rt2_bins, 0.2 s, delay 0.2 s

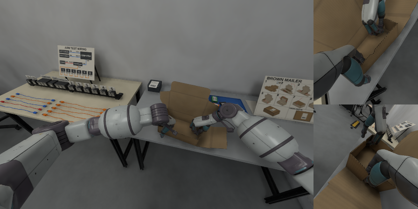R 687 -134 22, 2 1 -100, 5 100 1, 0, tips 14 51 151, 27 56 150, 5 66 154. L 618 69 49, -9 19 -98, -90 40 16, 34, tips 21 -32 153, 30 -89 156, 5 -85 155. Base. Camera 202 20 655, 73 18 -66, 24 -97 0

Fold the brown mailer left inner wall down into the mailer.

0 128 128 127 128 128 128 254 128 128 128 128 128 128 128 128 128 132 128 132 128 129 140 167 128 130 128 129 127 128 128 126 128 128 128 128
